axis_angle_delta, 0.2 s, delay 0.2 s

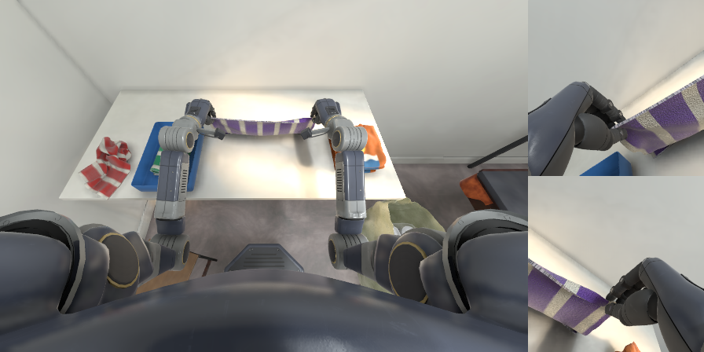R 603 -191 184, 52 5 -85, 85 7 52, 0, tips 15 39 125, 21 54 126, 4 51 126, -13 47 122, -28 49 109. L 602 197 183, 52 -4 -86, -85 7 -52, 0, tips 15 -38 126, 23 -54 126, 3 -52 127, -13 -47 122, -28 -49 109. Base. Head 0 62. Camera 98 0 666, 47 0 -88, 0 -100 0

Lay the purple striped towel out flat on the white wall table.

right position: -3.9 -0.1 -3.7; rotation: -0.03 0.91 -0.42 1.4; thumb: 0.2 2.2 -0.8; index: -0.1 -1.3 -0.5; middle: 0.1 -0.7 -0.3; ring: 0.0 0.0 0.0; little: 0.0 0.1 0.0
left position: -3.9 0.0 -3.7; rotation: 0.02 0.95 0.32 1.4; thumb: 0.2 -2.3 -0.8; index: -0.2 1.1 -0.4; middle: 0.1 1.0 -0.5; ring: 0.0 0.0 0.0; little: 0.0 -0.1 0.0
base: 0.0 0.0 0.0
